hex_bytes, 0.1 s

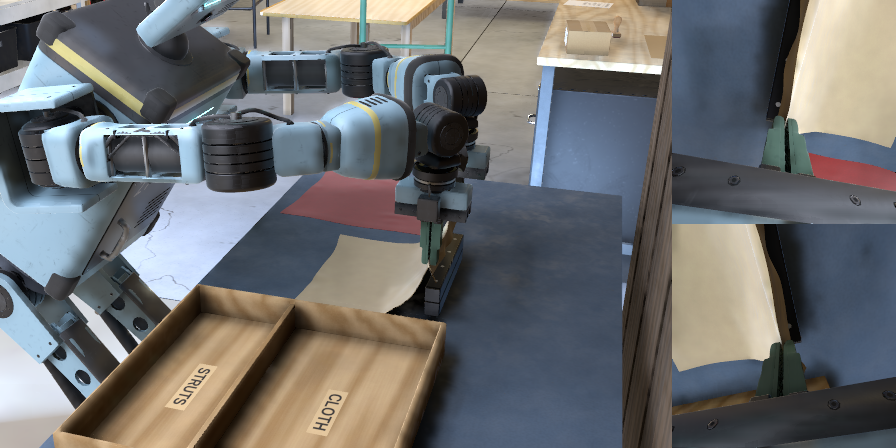R 156 598 1240, 0 100 0, 95 0 -31, 2. L 212 597 1421, 0 100 0, -95 0 30, 2. Base. Camera 1497, 0 40 92, 100 -1 0

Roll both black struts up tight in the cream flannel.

7FE85D830800800800FFF8007A6830800800800FFF800800800
